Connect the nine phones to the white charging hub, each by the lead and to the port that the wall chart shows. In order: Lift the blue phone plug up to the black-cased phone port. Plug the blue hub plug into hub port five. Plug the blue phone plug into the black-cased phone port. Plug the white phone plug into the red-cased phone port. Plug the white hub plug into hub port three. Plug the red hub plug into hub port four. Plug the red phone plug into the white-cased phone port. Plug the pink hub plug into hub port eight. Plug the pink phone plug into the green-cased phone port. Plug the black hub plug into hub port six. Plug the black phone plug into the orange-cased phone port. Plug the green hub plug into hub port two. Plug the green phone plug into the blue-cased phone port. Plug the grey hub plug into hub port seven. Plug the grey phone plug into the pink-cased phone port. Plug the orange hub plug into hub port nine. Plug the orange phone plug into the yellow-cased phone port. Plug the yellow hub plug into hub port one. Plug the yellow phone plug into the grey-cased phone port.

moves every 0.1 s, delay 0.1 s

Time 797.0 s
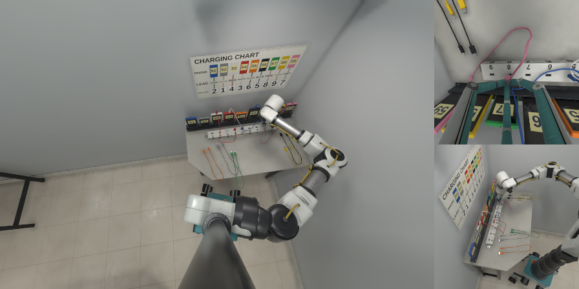C569 R585751388514598517409506541000t500495700i506504701m497503700e624674298

R499505498502500496500t500512496i485491494m513491494
R499505498501500497500t500512495i484490493m514490493
hold
hold
hold
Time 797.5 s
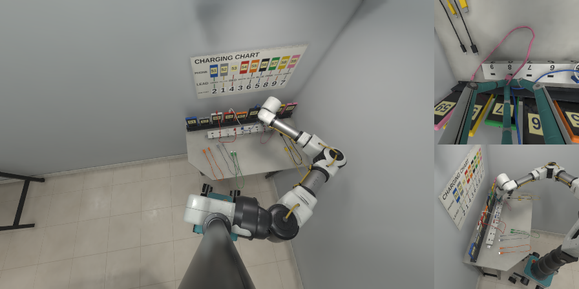C569 R586751388519596519409509541000t500495700i505503700m497503700e624674299

R500502498t500515495i481489492m517489492
R500500498t500521492i474485487m524485487
R500498498t500522491i472484486m525484486
R499498499
R499498499m525484486
